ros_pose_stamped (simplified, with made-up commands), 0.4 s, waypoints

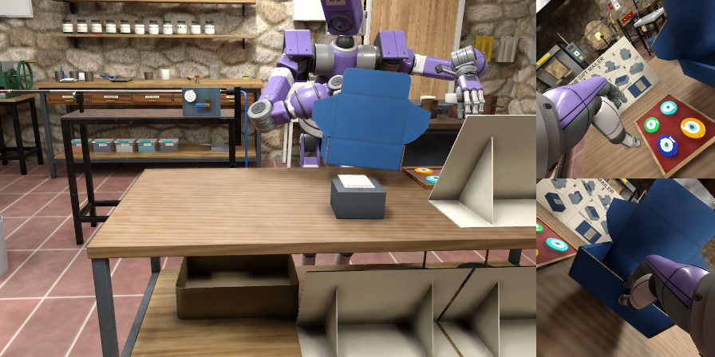R 484 -39 117, 31 -3 -95, 94 14 30, 0, tips 16 39 123, 20 52 126, 4 50 124, -13 47 122. L 512 308 204, 17 -3 -99, -97 17 -17, 75, tips 15 -2 124, 21 -92 125, 4 -92 125, -12 -93 121. Base. Camera 1885 -407 416, -96 6 -29, 6 100 1
right_pose: {position: {x: 0.4836, y: -0.0390, z: 0.1167}, orientation: {x: 0.649, y: 0.745, z: 0.092, w: 0.125}}
right_gripper: {position: 0.0000}
right_thumb: {thumb_x: 0.0156, thumb_y: 0.0391, thumb_z: 0.1233}
right_index: {index_x: 0.0205, index_y: 0.0522, index_z: 0.1257}
right_middle: {middle_x: 0.0039, middle_y: 0.0501, middle_z: 0.1240}
right_ring: {ring_x: -0.0131, ring_y: 0.0472, ring_z: 0.1215}
left_pose: {position: {x: 0.5121, y: 0.3075, z: 0.2036}, orientation: {x: -0.640, y: 0.763, z: -0.065, w: 0.056}}
left_gripper: {position: 0.0747}
left_thumb: {thumb_x: 0.0151, thumb_y: -0.0020, thumb_z: 0.1242}
left_index: {index_x: 0.0212, index_y: -0.0916, index_z: 0.1252}
left_middle: {middle_x: 0.0038, middle_y: -0.0918, middle_z: 0.1252}
left_ring: {ring_x: -0.0122, ring_y: -0.0930, ring_z: 0.1212}
base: {forward: 0.0000, left: 0.0000, turn_left: 0.000}

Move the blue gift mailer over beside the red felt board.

right_pose: {position: {x: 0.4821, y: -0.0480, z: 0.1008}, orientation: {x: 0.638, y: 0.754, z: 0.109, w: 0.108}}
right_thumb: {thumb_x: 0.0126, thumb_y: 0.0622, thumb_z: 0.1133}
right_index: {index_x: 0.0194, index_y: 0.0339, index_z: 0.1175}
right_middle: {middle_x: 0.0044, middle_y: 0.0446, middle_z: 0.1210}
right_ring: {ring_x: -0.0113, ring_y: 0.0427, ring_z: 0.1197}
left_pose: {position: {x: 0.5122, y: 0.3070, z: 0.2037}, orientation: {x: -0.641, y: 0.763, z: -0.065, w: 0.056}}
left_gripper: {position: 0.0746}
left_thumb: {thumb_x: 0.0147, thumb_y: -0.0016, thumb_z: 0.1239}
left_index: {index_x: 0.0212, index_y: -0.0913, index_z: 0.1249}
left_middle: {middle_x: 0.0038, middle_y: -0.0923, middle_z: 0.1252}
left_ring: {ring_x: -0.0122, ring_y: -0.0936, ring_z: 0.1212}
base: {forward: 0.0000, left: 0.0003, turn_left: 0.000}
